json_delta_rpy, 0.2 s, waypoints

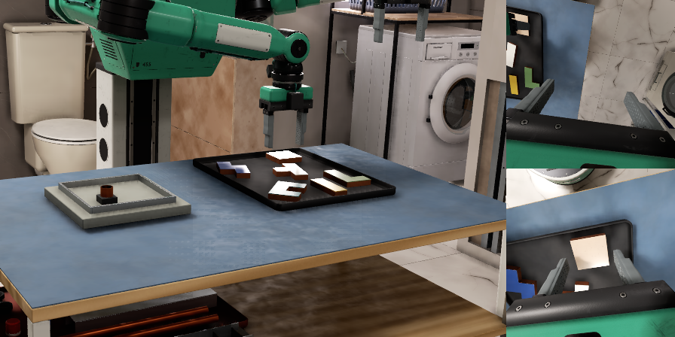R 502 94 48, 1 0 -100, 1 100 0, 70. L 567 344 281, 0 0 -100, 0 100 0, 110. Camera 2019 -911 476, -82 50 -26, 51 86 4

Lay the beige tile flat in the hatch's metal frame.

{"right": {"position": {"x": 0.1, "y": 0.4, "z": -9.9}}, "left": {"position": {"x": 0.0, "y": 0.1, "z": 0.0}, "rotation": {"roll": 0.0, "pitch": -0.1, "yaw": 0.0}}}
